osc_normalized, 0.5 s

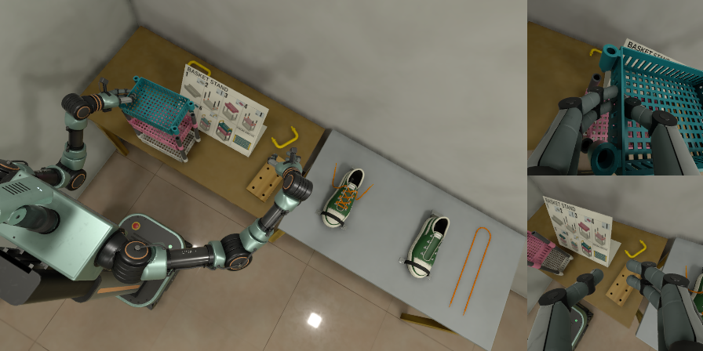R 625 -450 443, 54 40 -74, 51 -86 -10, 30, tips 0 -24 145, 12 23 147, -12 23 147. L 572 191 349, 77 -20 -61, 4 -93 35, 0, tips 0 9 144, 12 -3 144, -12 -9 146. Base. Camera 178 -501 1607, 29 6 -96, 49 -86 9

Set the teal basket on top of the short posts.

[0.000, -0.002, -0.001, 0.000, 0.000, 0.000, 0.52, 0.000, 0.000, 0.000, 0.000, 0.000, 0.000, 0.000, 0.000, 0.000, 0.007, 0.025, -0.155, 0.117, 0.005, -0.012, 1.00, 0.000, 0.000, 0.000, 0.000, 0.000, 0.000, 0.000, 0.000, 0.000, 0.000, 0.000, 0.000]
